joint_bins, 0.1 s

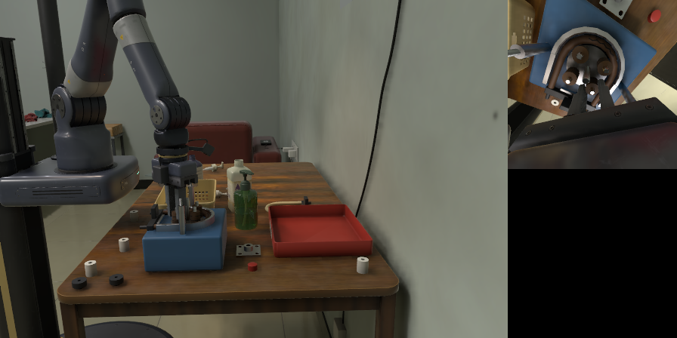R joints 39 41 108 0 31 -83, 344 -227 116, 0 0 -100, 70 -71 0, 22. Torso joints 537. Base. Camera 505 -1097 414, 2 97 -23, 100 -2 -2

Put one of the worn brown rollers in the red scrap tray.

128 126 128 128 130 128 0 128 128 128 128
